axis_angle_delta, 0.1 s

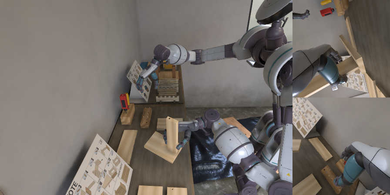R 701 -150 1127, 0 0 -100, 92 39 0, 81, tips 21 7 153, 30 108 155, 6 109 155. L 544 226 991, 51 81 -28, -86 50 -10, 48, tips 23 -23 153, 31 -91 154, 6 -91 155. Base. Camera 531 980 1704, 15 -86 -49, -99 -12 -9

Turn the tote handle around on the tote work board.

right position: -0.1 0.0 -0.1; rotation: 0.29 0.94 0.18 0.1; gripper: 8.1; thumb: -0.1 0.0 0.0; index: 0.0 0.0 0.0; middle: 0.0 0.0 0.0
left position: -1.0 1.2 -1.1; rotation: 0.97 0.05 0.25 10.5; gripper: 3.3; thumb: 0.5 -4.2 -1.3; index: -0.2 2.8 -0.9; middle: 0.0 1.4 -0.4
base: 0.0 0.0 0.0
